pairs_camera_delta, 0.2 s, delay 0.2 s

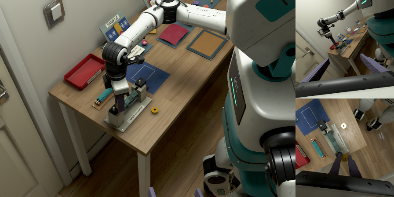R -101 22 1234, 0 61 79, 32 75 -58, 27. L 75 261 932, -21 -49 85, 95 10 30, 128. Base. Camera 1956, 0 -61 -79

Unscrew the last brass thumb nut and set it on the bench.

R: position x=+57 y=+45 z=+21 rotation rx=+0.1 ry=+8.9 rz=+10.9 grip=-18 | L: position x=+0 y=+0 z=+0 | base forward=+0 left=+0 turn_left=+0.0
